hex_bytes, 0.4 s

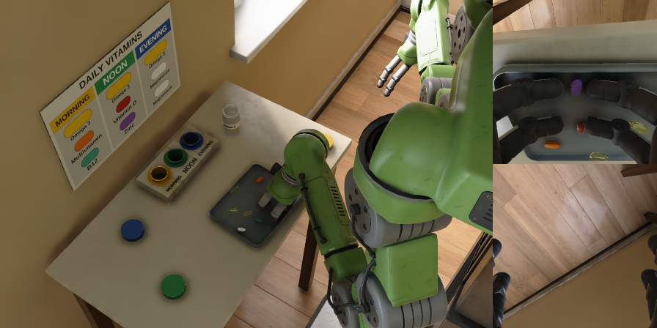R 450 1152 1158, 0 100 0, -93 0 -38, 126, tips 18 -74 147, 18 74 147, -18 74 147, -18 -74 147. L 72 1137 740, -19 97 15, -63 0 -78, 18, tips 18 17 130, 18 -17 130, -18 -17 131, -18 17 131. Base. Camera 1144, 0 80 60, 100 0 0

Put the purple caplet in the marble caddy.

800800800800800800000800800800800800800800800800800800800800800800800800800EF38007BE7F98008457FA8008437FE8007BD7FE800800800
